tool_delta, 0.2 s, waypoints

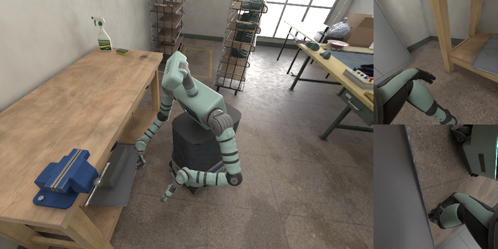R -326 1227 799, -53 51 -68, 77 63 -13, 0, tips 11 41 102, 19 41 105, 3 44 105. L -68 1075 524, -36 89 28, 39 -12 91, 81, tips 13 11 103, 18 -90 104, 4 -90 105. Camera 1490, 4 67 74, 100 -7 0

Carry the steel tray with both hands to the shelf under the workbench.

R503480520503503498500t500499500i500499500m500501500 L500500500t499500500i500500500m500500500
